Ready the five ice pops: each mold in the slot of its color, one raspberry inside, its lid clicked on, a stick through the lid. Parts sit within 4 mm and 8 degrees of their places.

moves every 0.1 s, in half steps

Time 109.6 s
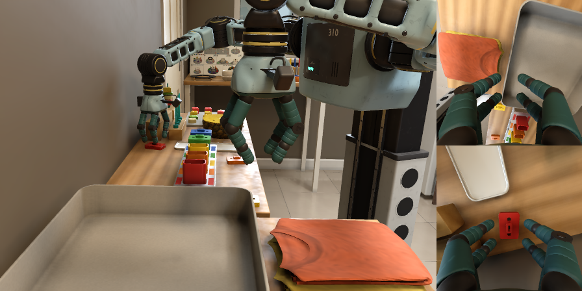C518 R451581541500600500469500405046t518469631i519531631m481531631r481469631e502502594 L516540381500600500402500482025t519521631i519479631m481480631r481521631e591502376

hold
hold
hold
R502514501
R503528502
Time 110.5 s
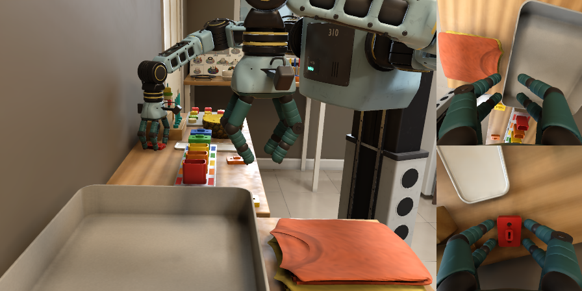C518 R452587541500600500469500405046t518469631i519531631m481531631r481469631e501504593 L516540381500600500402500482025t519521631i519479631m481480631r481521631e591502376

hold
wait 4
Rt500505500i500495500m500496500r500504500
R502502501
Rm500496500r500504500
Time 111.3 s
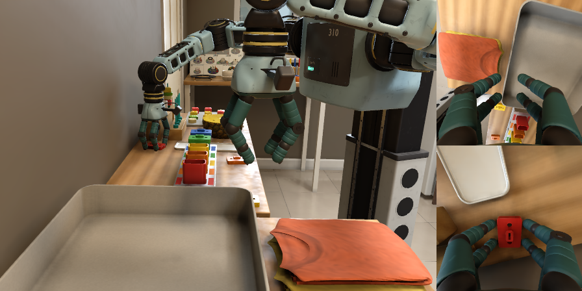C518 R452587541500600500469500405041t518472631i519529631m481529631r481471631e501504593 L516540381500600500402500482025t519521631i519479631m481480631r481521631e591502376

R502498501t500505500i500495500m500496500r500504500
R503478500m500496500r500504500e500486497
R504456491t500502500i500499500m500496500r500504500
R516434462500496500500t500506499i500490498m500490498r500510498
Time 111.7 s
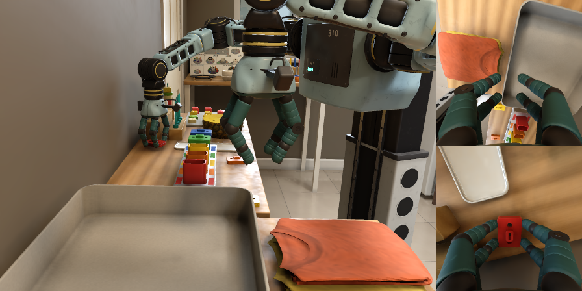C518 R452585540500600500469500405036t518475631i519527631m481527631r481474631e501503593 L516541381500600500402500482025t519521631i519479631m481480631r481521631e591502376

R530426430500492500500t500513496i500478493m500479493r500520494
R544426395500488500500t500519493i500470488m500471488r500529488
R551432376500486500500
R556440362500486500500e465472424
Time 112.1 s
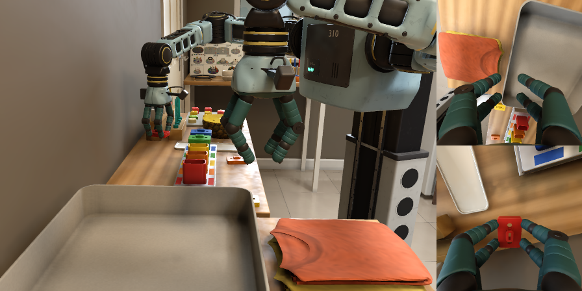C518 R457573526500600500474500403033t518476630i519525631m481525631r481476631e499499588 L516540381500600500402500482025t519521631i519479631m481480631r481521631e591502376

R559448357500486500500r500527489e464472411
R559452354498488499500e467470398
R559456354498488499500
R560458353498488499500
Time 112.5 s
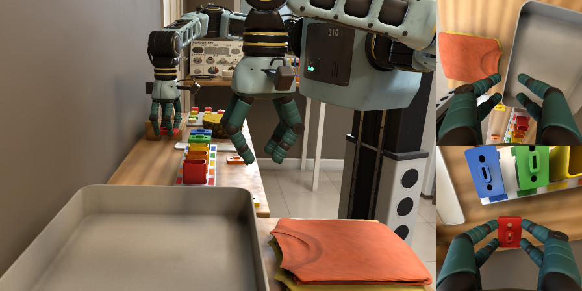C518 R466565502500600501482501402033t518476630i519525631m481525631r481476630e493494572 L516541381500600500402500482025t519521631i519479631m481480631r481521631e591502376

R560462353498488499500
R560466353497488500500e494486371
R560468353497488500500
R560472353497488500500
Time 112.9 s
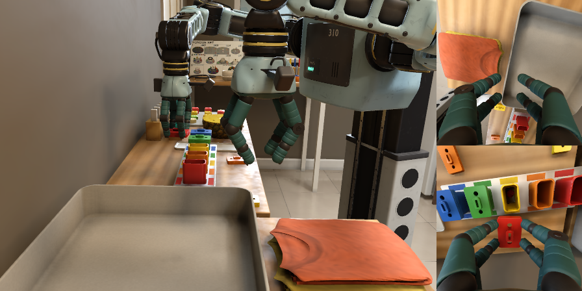C518 R477558475500600501489501401033t518476630i519525631m481525631r481476630e492491552 L516541381500600500402500482025t519521631i519479631m481480631r481521631e591502376

R560474353497486500500
R558482359497486500500
R554490371497486500500e543512372
R542506401499488502500e542512397
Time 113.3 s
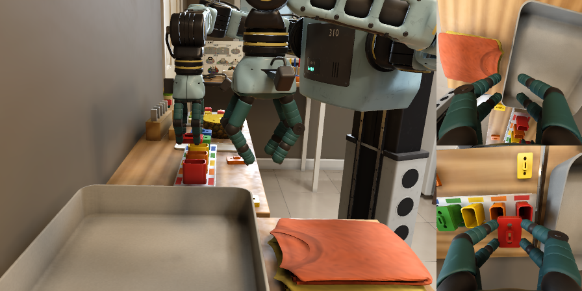C518 R486556451500600501497501400033t518476630i519525631m481525631r481476630e497493529 L516541381500600500402500482025t519521631i519479631m481480631r481521631e591502376

R528516433
R515518466
R505510486497498500500
hold
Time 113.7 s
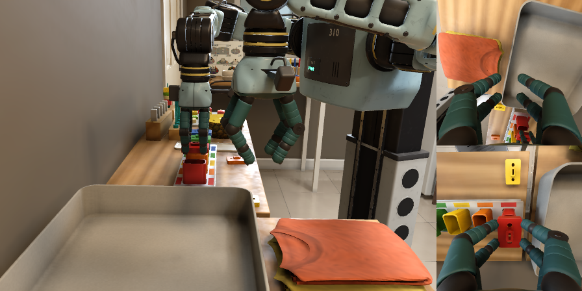C518 R489558445500600501499501400033t518476630i519525631m481525631r481476630e501494520 L516541381500600500402500482025t519521631i519479631m481480631r481521631e591502376

R500500503
hold
hold
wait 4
R499514504
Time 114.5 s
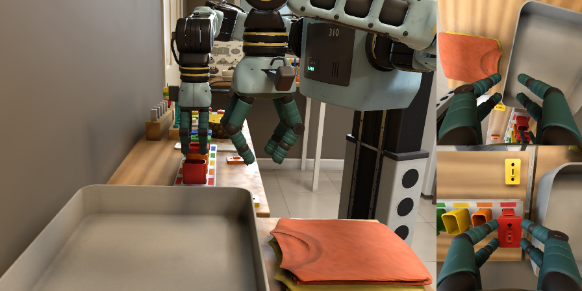C518 R489558445500600500500500400033t518476630i519525631m481525631r481476630e501495521 L516541381500600500402500482025t519521631i519479631m481480631r481521631e591502376

R499528504500498500500
R499538504
R502538504
R502536504
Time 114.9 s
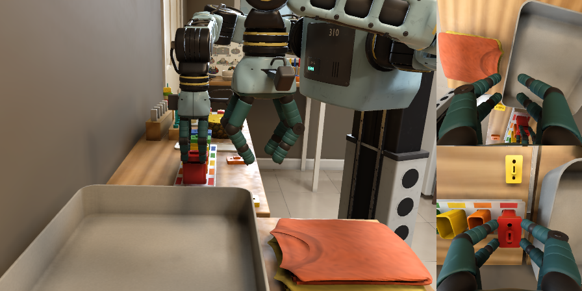C518 R489563445500600500501500400033t518476630i519525631m481525631r481476630e500497520 L516541381500600500402500482025t519521631i519479631m481480631r481521631e591502376

R502534504
R502532504
R502530501
R500526503
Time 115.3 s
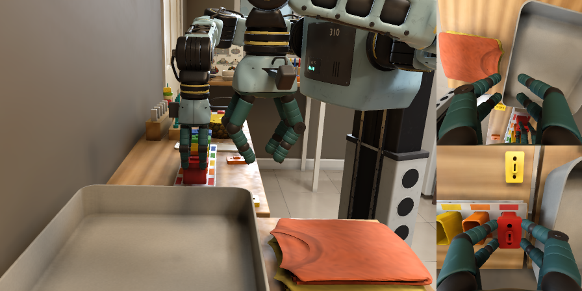C518 R489567445500600500500500400032t518476630i519525631m481525630r481476630e500499520 L516540381500600500402500482025t519521631i519479631m481480631r481521631e591502376

R500522503
R500508503
R500496503
R500494503501500498500
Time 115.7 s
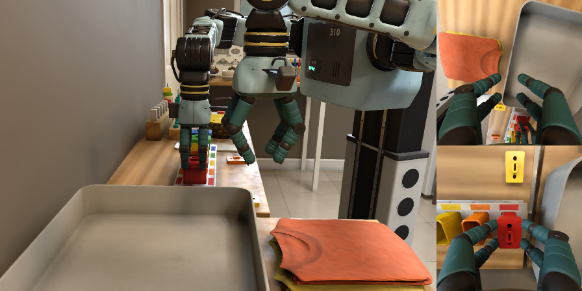C518 R489567445500600500501500400032t518476630i519525630m481525630r481476630e500500520 L516541381500600500402500482025t519521631i519479631m481480631r481521631e591502376

hold
hold
hold
hold
hold
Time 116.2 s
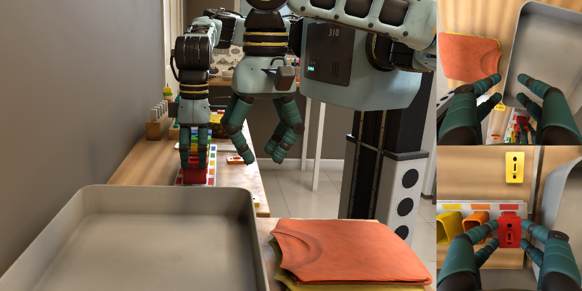C518 R489566445500600500501500400033t518476630i519525630m481525630r481476630e500499520 L516540381500600500402500482025t519521631i519479631m481480631r481521631e591502376

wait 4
R502496504t500509498i500485496m500485496r500514496
R502492504t500501500i500501500m500501500r500501500
R502474504t500498500i500502500m500502500r500498500
R509456502t500496500i500504500m500504500r500496500e504478498
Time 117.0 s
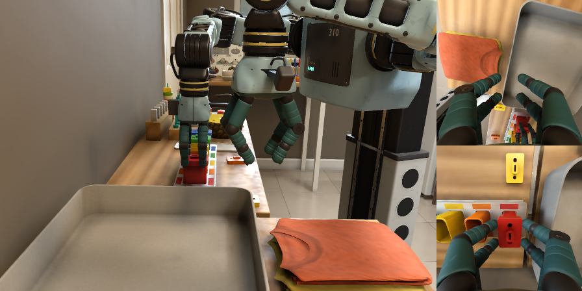C518 R489564445500600500501500400037t518474630i519528631m481528631r481474631e500499521 L516541381500600500402500482025t519521631i519479631m481480631r481521631e591502376

R536452499t500496500r500496500e506468499
R572462494
R613484490500502500500t500498500i500502500m500502500r500497500
R637506487t500498500
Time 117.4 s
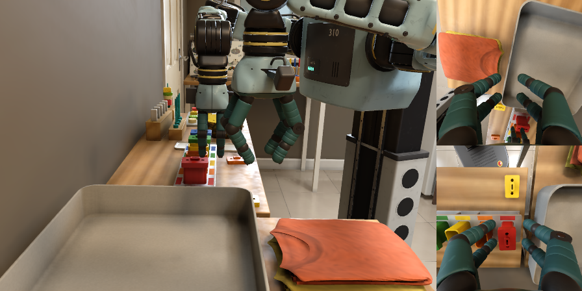C518 R501559444500600500500500400043t518471630i519530631m481530631r481470631e501494520 L516540381500600500402500482025t519521631i519479631m481480631r481521631e591502376

R628528489
R600546493t500498500m500501500e516512472
R561570498t500499501e511524478
R530588500
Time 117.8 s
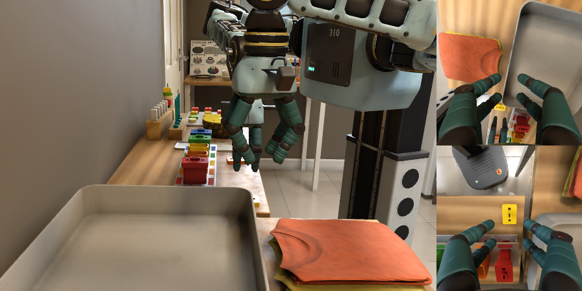C518 R516565442500600500500500400046t518469630i519531631m481531631r481469631e503495516 L516541381500600500402500482025t519521631i519479631m481480631r481521631e591502376

R510594503
R503586502
R502558504
R503528502499500502500
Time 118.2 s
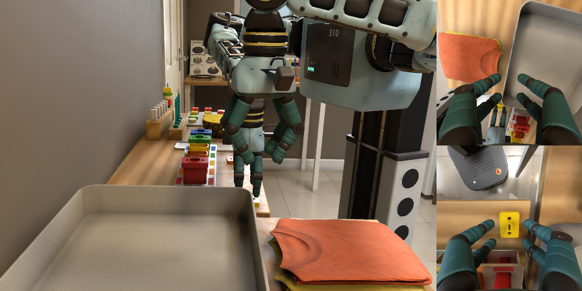C518 R517580442501600501500501400046t518469631i519531631m481531631r481469631e504502514 L516541381500600500402500482025t519521631i519479631m481480631r481521631e591502376

hold
hold
R500500503
hold
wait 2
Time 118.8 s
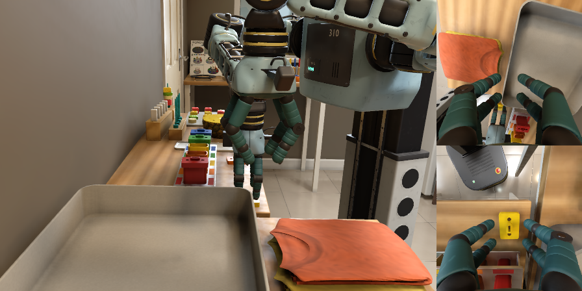C518 R517581442500600500500500400046t518469631i519531631m481531631r481469631e504503514 L516541381500600500402500482025t519521631i519479631m481480631r481521631e591502376

R500512503
R500526503
R500532503
R500530503
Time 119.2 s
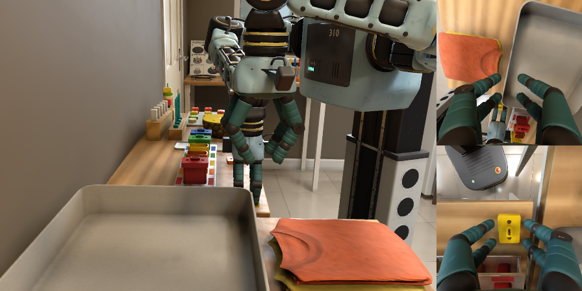C518 R517585442500600500499500400046t518469631i519531631m481531631r481469631e504505514 L516541381500600500402500482025t519521631i519479631m481480631r481521631e591502376

R503520502
R503510502
hold
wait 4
R500500503t500505500i500495501m500496501r500504501
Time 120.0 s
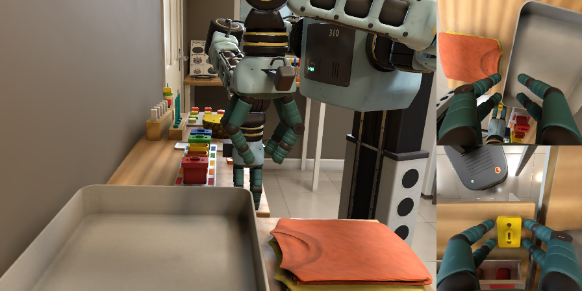C518 R517587442500600500500500400045t518469631i519531631m481531631r481469631e504506514 L516541381500600500402500482025t519521631i519479631m481480631r481521631e591502376

R500502503
Rt500505500i500495500m500495500r500505500
R502496504t500505500i500494500m500495500r500505500
R502468504t500501499i500497499m500498499r500502499e499478502 Le497502500
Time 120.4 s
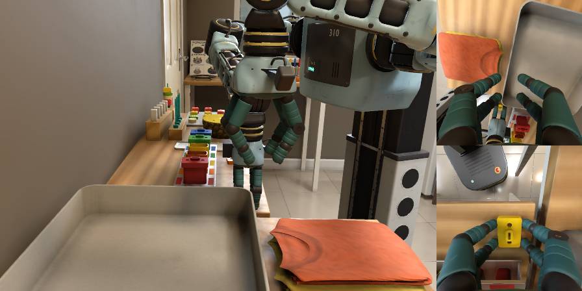C518 R517587442500600500500500400036t518474631i519527632m481526631r481474631e504506514 L516541381500600500402500482025t519521631i519479631m481480631r481521631e591502376

R500434503t500508498i500487497m500488497r500512497e498462503
R500400503t500515495i500477492m500477492r500523492e496446509
R499384504t500520493i500470488m500471488r500529488e496442512
R494388515i500471488
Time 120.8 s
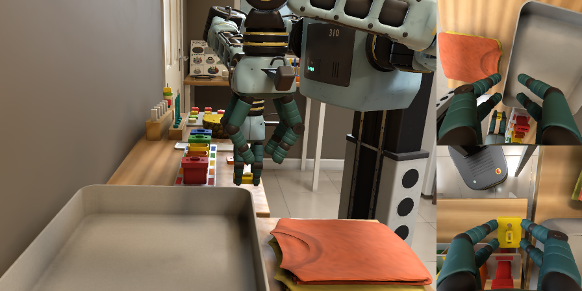C518 R517571442500600500499500400033t518476630i519525631m481525631r481476630e503499515 L516540381500600500402500482025t519521631i519479631m481480631r481521631e591502376

R480404530r500528489
R454420561t501518494
R430434590
R410448613500500500500e456468612
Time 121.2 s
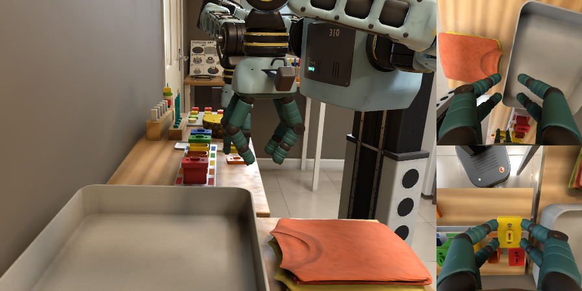C518 R509558452500600500500500400033t519476630i519525631m481525631r481476630e499491525 L516541381500600500402500482025t519521631i519479631m481480631r481521631e591502376

R403460622e462476621
R404476621e470488617
R413492610e479496604
R435512584e486508575
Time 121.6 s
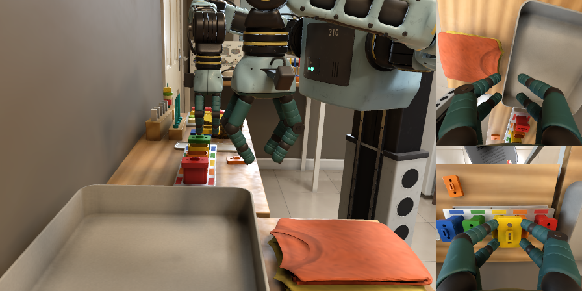C518 R495554468500600499500499400033t519476630i519525631m481525631r481476630e493488545 L516540381500600500402500482025t519521631i519479631m481480631r481521631e591502376

R455526556
R479524532
hold
hold
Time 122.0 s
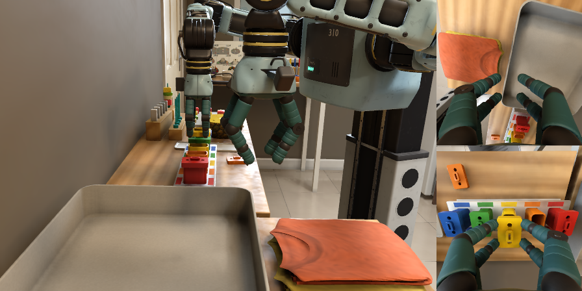C518 R489558475500600500500500400033t519476630i519525631m481525631r481476630e492490551 L516541381500600500402500482025t519521631i519479631m481480631r481521631e591502376

hold
hold
R500500503
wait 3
R500516503498498499500
R500532503498496499500
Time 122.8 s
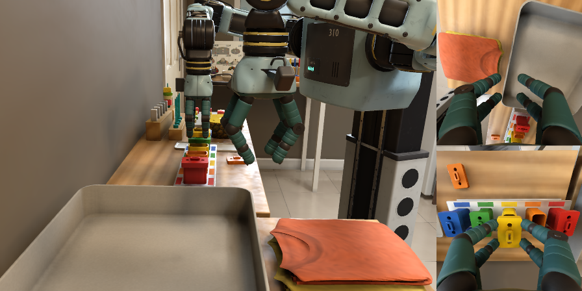C518 R489558475500600500500500400033t519476630i519525631m481525631r481476630e492490551 L516541381500600500402500482025t519521631i519479631m481480631r481521631e591502376

R499540504
R500540503
R500536503
R503534502
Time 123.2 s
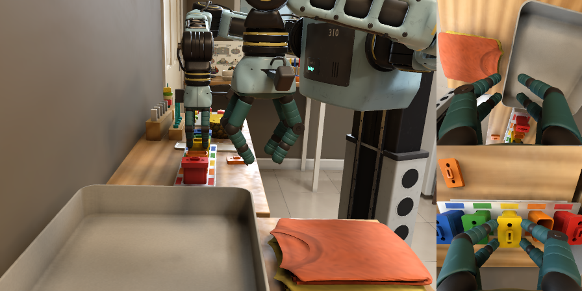C518 R489565475501600499501499400033t519476630i519525631m481525631r481476630e491494551 L516541381500600500402500482025t519521631i519479631m481480631r481521631e591502376

R502530504
R502528504
R502528504
R500524503
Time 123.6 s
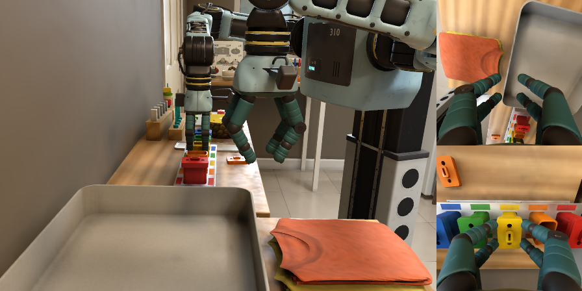C518 R489567475500600499501499400032t519476630i519525631m481525630r481476630e491495551 L517540381500600500402500482025t519521631i519479631m481480631r481521631e591502376

R500510503
R500498503e501494498
R500496503
hold
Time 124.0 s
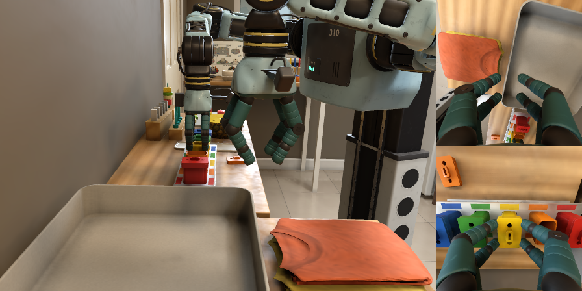C518 R489567475500600499501499400033t519476630i519525631m481525630r481476630e491494551 L516541381500600500402500482025t519521631i519479631m481480631r481521631e591502376

hold
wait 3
Rt500509498i500485496m500485496r500515496
R502494504t500501500i500501500m500501500r500501500
R502474504t500498500i500502500m500502500r500498500
